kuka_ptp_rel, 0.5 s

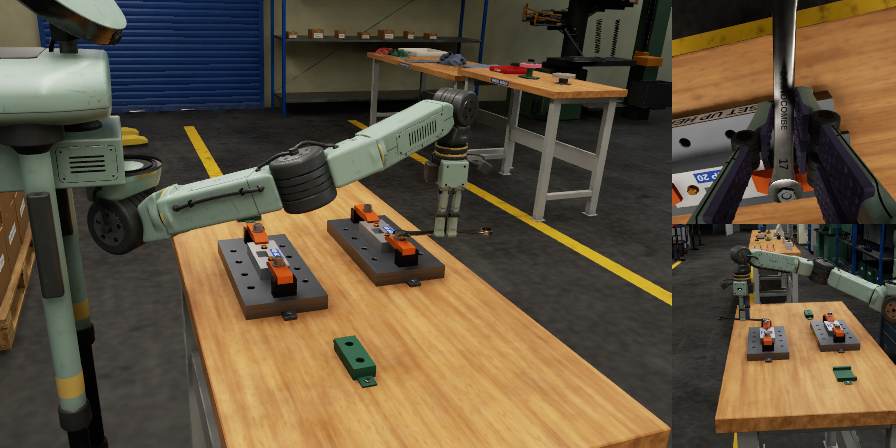R joints 41 108 -84 62 -76 103 35, 839 -91 94, 1 0 -100, -20 -98 -1, 16. Torso joints 594. Base. Camera 231 -1141 540, 31 88 -35, 95 -32 3

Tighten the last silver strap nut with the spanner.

PTP_REL {A1 1.57, A2 0.35, A3 -0.43, A4 0.67, A5 0.28, A6 -0.23, A7 7.23}
GRIP(0.1)
